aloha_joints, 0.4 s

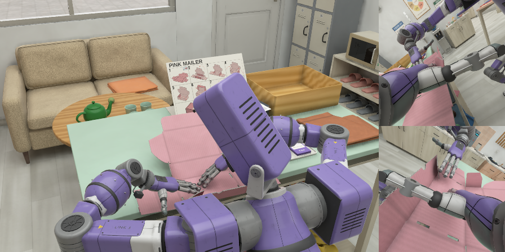R joints 128 48 -90 106 106 -65 -25, 486 -95 823, -9 -13 -99, 15 98 -14, 96, tips 122 1 31, 27 141 99, 4 156 98, -18 144 98. L joints 114 67 -80 113 123 -59 -56, 445 141 824, 0 -19 -98, 2 98 -19, 96, tips 122 -1 31, 28 -142 99, 4 -151 104, -17 -144 100. Torso joints 255. Base. Camera -485 450 1679, 81 -32 -48, -37 -93 -1
[1.986, 1.161, -1.390, 1.970, 2.143, -1.032, -0.979, 1.00, 0.122, -0.001, 0.031, 0.028, -0.142, 0.099, 0.004, -0.151, 0.104, -0.017, -0.144, 0.100, 2.226, 0.830, -1.575, 1.843, 1.854, -1.139, -0.431, 1.00, 0.122, 0.001, 0.031, 0.027, 0.141, 0.099, 0.004, 0.156, 0.098, -0.018, 0.144, 0.098, 0.255, 0.000, 0.000, 0.000]

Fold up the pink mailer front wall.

[1.990, 1.161, -1.387, 1.965, 2.148, -1.041, -0.981, 1.00, 0.122, -0.001, 0.031, 0.025, -0.148, 0.091, 0.004, -0.151, 0.104, -0.018, -0.146, 0.096, 2.237, 0.772, -1.618, 1.806, 1.830, -1.206, -0.394, 1.00, 0.122, 0.001, 0.032, 0.027, 0.141, 0.099, 0.000, 0.146, 0.110, -0.015, 0.134, 0.108, 0.255, 0.000, 0.000, 0.000]
